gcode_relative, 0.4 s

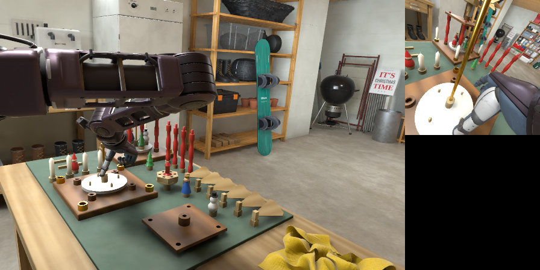R 462 -97 93, 3 30 -95, 99 -14 -1, 60, tips 13 -10 103, 13 89 104, 5 37 62, -8 34 56, -18 33 50. Base. Camera -209 -584 422, 91 32 -26, 34 -94 6

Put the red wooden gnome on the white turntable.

G91 G1 X0.3 Y1.2 Z36.5 A-3.1 B0.5 C2.3 S36.2
M100 (thumb) -0.2 16.3 1.5
M100 (index) 0.1 -18.1 2.0
